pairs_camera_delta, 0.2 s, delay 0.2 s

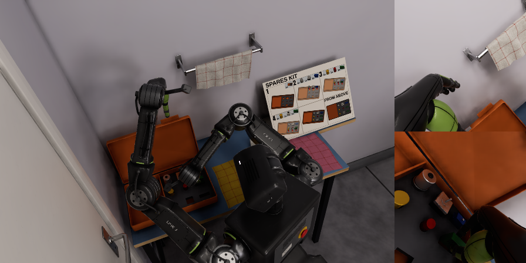R 2 202 1368, 39 54 75, -32 -68 66, 3, tips 16 33 124, 16 57 126, 7 45 62, -10 43 56, -22 42 51. L -114 -111 1118, 10 43 90, 17 88 -44, 96, tips 15 12 123, 21 -106 124, 4 -106 125, -13 -107 122, -28 -104 102. Base. Camera 1152, -15 -70 -69

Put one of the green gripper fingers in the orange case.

R: position x=+2 y=-1 z=+0 rotation rx=-0.1 ry=+0.0 rz=+0.0 grip=-3 thumb thumb_x=+1 thumb_y=+11 thumb_z=-3 index index_x=+2 index_y=-11 index_z=-3 middle middle_x=+0 middle_y=-1 middle_z=+1 ring ring_x=+0 ring_y=+0 ring_z=+0 little little_x=+0 little_y=+0 little_z=+0 | L: position x=+0 y=+0 z=-1 rotation rx=+0.0 ry=-0.1 rz=+0.1 | base forward=+0 left=+0 turn_left=+0.0
